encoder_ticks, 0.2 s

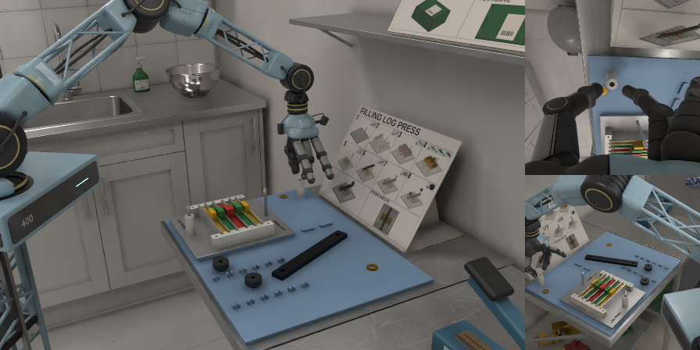R joints -65 58 -30 74 27 56 83, 616 596 897, 3 -4 -100, 62 -78 5, 33, tips 0 -29 176, 30 125 157, 0 27 178, -30 124 157. Torso joints 522. Camera 896 -881 1489, -24 90 -37, 97 24 -4
1308,2703,1703,2893,2358,2686,2991,33,0,-29,176,30,125,157,0,27,178,-30,124,157,522

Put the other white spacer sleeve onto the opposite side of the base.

1308,2703,1704,2898,2360,2677,2989,33,0,-28,175,30,125,157,0,26,178,-30,124,157,523
